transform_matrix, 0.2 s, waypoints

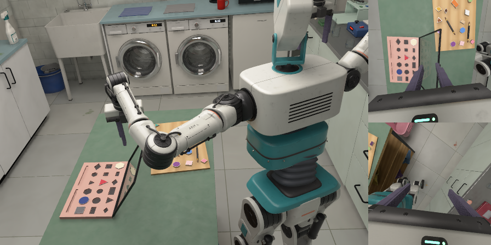R 314 -307 391, 0 0 -100, 0 -100 0, 128. L 229 549 225, 11 -3 -99, -25 -97 0, 40. Base. Camera -816 691 963, 79 -27 -55, -37 -92 -8
right matrix: 1.000 0.000 0.000 0.314 0.000 -1.000 -0.001 -0.307 0.000 0.001 -1.000 0.391; gripper: 0.128
left matrix: 0.962 -0.250 0.112 0.229 -0.248 -0.968 -0.033 0.549 0.116 0.004 -0.993 0.225; gripper: 0.040
base: 0.000 0.000 0.000

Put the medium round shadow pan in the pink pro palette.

right matrix: 1.000 0.000 0.000 0.315 0.000 -1.000 0.000 -0.307 0.000 0.000 -1.000 0.392
left matrix: 0.976 -0.190 0.103 0.234 -0.186 -0.981 -0.050 0.494 0.111 0.030 -0.993 0.227
